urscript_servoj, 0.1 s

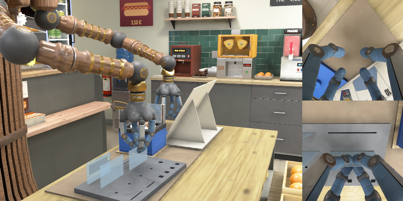R joints 53 75 -105 98 72 -78 26, 666 -281 96, 0 0 -100, 91 41 0, 8, tips 0 -13 179, 12 0 180, -1 14 180, -14 0 180. L joints 51 77 -106 86 77 -73 -66, 721 331 87, 0 0 -100, 27 96 0, 54, tips 0 36 179, 37 0 179, 0 -37 179, -36 0 179. Torso joints 514. Base. Camera 890 -1460 493, -14 97 -18, 99 14 -1
servoj([0.9258, 1.3014, -1.8384, 1.7179, 1.2530, -1.3533, 0.4452]) # right
rq_move(245) # right
set_thumb([0.000, -0.013, 0.179]) # right
set_index([0.012, 0.000, 0.180]) # right
set_middle([-0.001, 0.014, 0.180]) # right
set_ring([-0.014, 0.000, 0.180]) # right
servoj([0.8823, 1.3411, -1.8496, 1.5057, 1.3523, -1.2811, -1.1570]) # left
rq_move(185) # left
set_thumb([0.000, 0.036, 0.179]) # left
set_index([0.037, 0.000, 0.179]) # left
set_middle([0.000, -0.037, 0.179]) # left
set_ring([-0.036, 0.000, 0.179]) # left
set_torso([0.514])
set_base([0.000, 0.000, 0.0000])

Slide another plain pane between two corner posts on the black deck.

rq_move(255) # right
set_thumb([0.000, 0.006, 0.168]) # right
set_index([-0.011, 0.001, 0.163]) # right
set_middle([0.000, -0.008, 0.164]) # right
set_ring([0.013, -0.001, 0.163]) # right
set_thumb([0.000, 0.037, 0.179]) # left
set_index([0.037, 0.000, 0.178]) # left
set_middle([0.000, -0.036, 0.178]) # left
set_ring([-0.036, 0.000, 0.178]) # left
